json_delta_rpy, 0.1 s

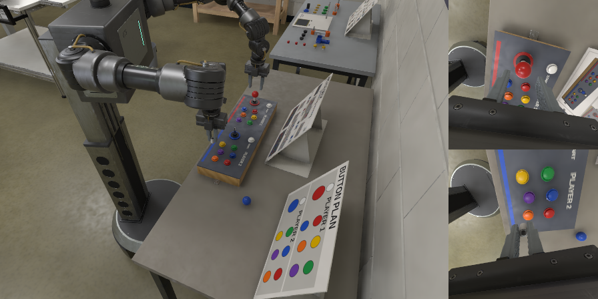R 420 -140 160, 0 0 -100, 98 -20 0, 14. L 591 260 156, 0 0 -100, 96 -30 0, 46. Base. Camera 540 -949 907, -7 71 -70, 100 8 -1

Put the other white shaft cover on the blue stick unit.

{"right": {"position": {"x": 11.9, "y": 20.0, "z": -2.8}, "grip": 0.00}}
